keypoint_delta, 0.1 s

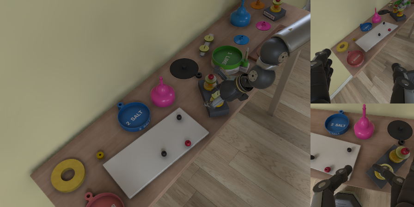R 132 810 658, -54 77 34, 50 -3 87, 43, tips 0 -31 145, 23 102 129, 0 30 147, -23 101 131. L -122 694 119, -18 52 84, 95 32 0, 126, tips 0 76 145, 23 -74 147, 0 -74 147, -23 -74 147. Base. Camera 1816, -7 78 62, 100 9 0

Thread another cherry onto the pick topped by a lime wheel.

R472510466502500490483500481t500505500i500500500m500495500r500502498 L500500500500500500500500500 B500500500
